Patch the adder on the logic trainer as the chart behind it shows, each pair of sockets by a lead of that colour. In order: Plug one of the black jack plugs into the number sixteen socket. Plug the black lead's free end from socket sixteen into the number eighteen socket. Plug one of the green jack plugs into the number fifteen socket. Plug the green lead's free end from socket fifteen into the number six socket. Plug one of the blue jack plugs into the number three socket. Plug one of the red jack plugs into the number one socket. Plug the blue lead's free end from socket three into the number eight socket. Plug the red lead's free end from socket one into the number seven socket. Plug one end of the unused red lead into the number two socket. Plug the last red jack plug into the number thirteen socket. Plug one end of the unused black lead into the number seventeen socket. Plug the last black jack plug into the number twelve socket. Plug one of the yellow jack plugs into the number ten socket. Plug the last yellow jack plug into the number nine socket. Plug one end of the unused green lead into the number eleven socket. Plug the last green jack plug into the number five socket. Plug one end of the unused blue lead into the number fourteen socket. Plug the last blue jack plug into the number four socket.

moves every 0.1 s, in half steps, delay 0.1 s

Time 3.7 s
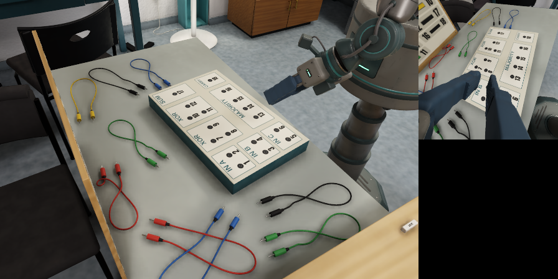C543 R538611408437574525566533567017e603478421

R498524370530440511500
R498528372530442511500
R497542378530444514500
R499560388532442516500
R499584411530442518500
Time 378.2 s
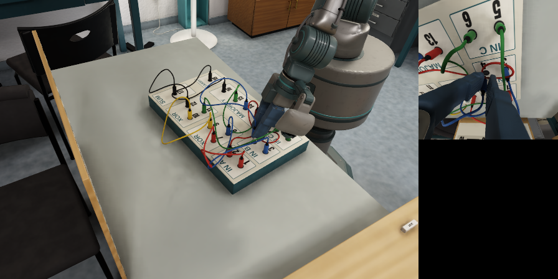C543 R533639403465593490509493401010e590509466

R504508502
R502510502
R502510502
R502512504
R502514504
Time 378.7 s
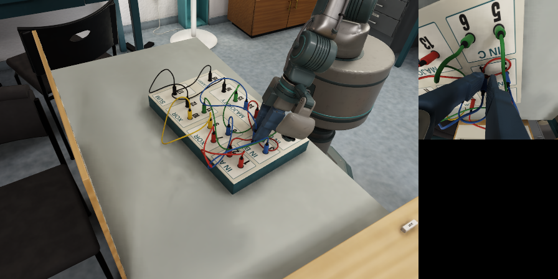C543 R534641403465593490509493401010e589510465

R502516504
R502516504
R502520504
R502524504
hold
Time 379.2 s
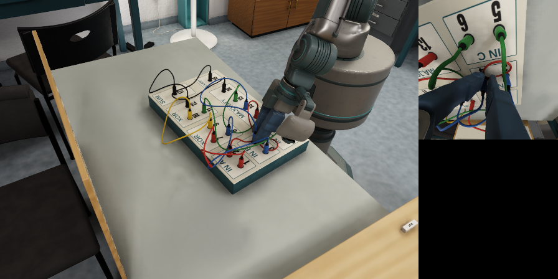C543 R534643403464593490509493401010e589511464

hold
hold
R502508506
R502498506
R502496506
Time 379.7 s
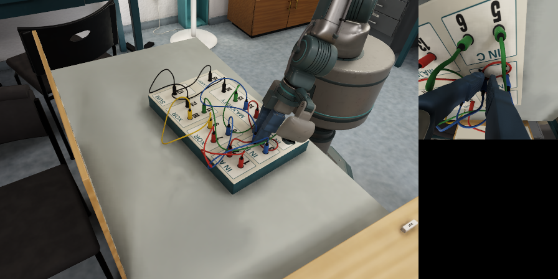C543 R534643403464593490510493401010e589512464

hold
hold
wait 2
R500494502500500500510
R500492500500500500506
hold
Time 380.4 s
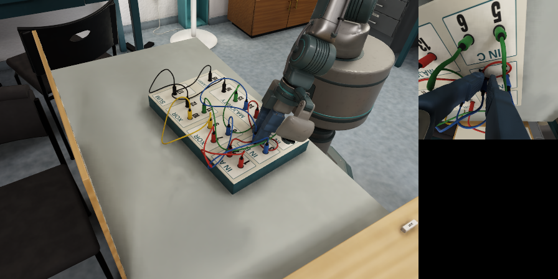C543 R534643403465593490510493401010e589511464

R500492502500502498500
R496496504503502482500
R492496503507500466500
R490498501505500462500
R496500502502500468484
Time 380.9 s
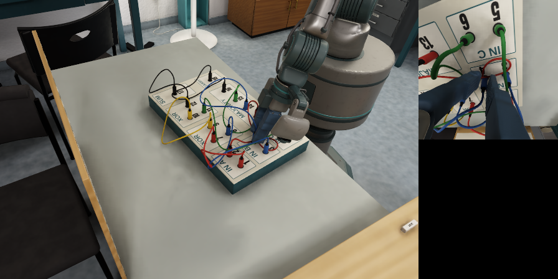C543 R533642403475597493508494400016e586512465

R500498502502500480500
R500498502
hold
hold
hold
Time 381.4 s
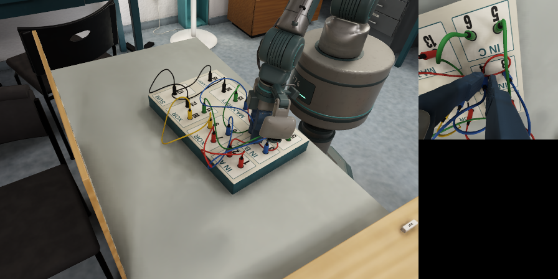C543 R532642403491599494508495400010e581515464

hold
R500500504
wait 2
R500502502
R500504502502500500500
R500508502
R500514502
R500518502
R500522502
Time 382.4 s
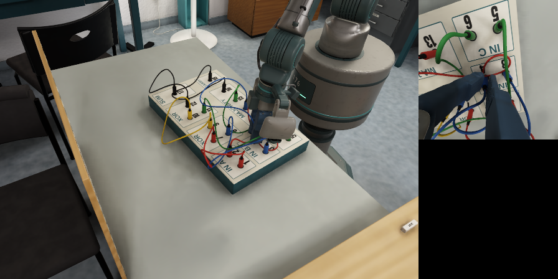C543 R532642403490599495507495400010e581515464

R502524502
hold
R502522502
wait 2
R502508502
R502498502
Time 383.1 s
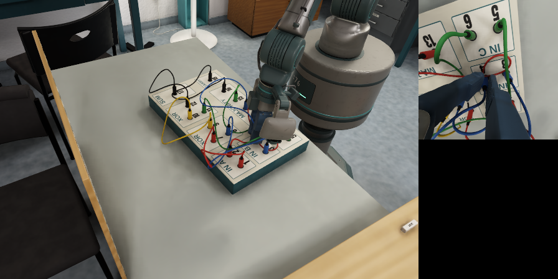C543 R532643403490599495508496400010e580516463

R502496502
hold
hold
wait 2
R502490502
R502484502
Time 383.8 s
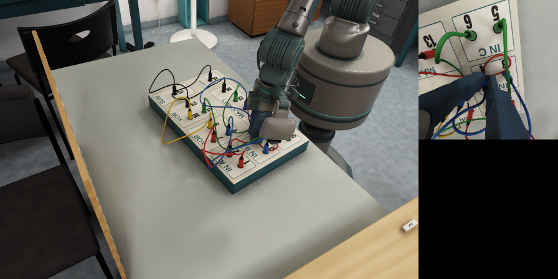C543 R532643403490599495508496400010e581515464

R500476502
R500466498
R495448488
R490446473
R483466457
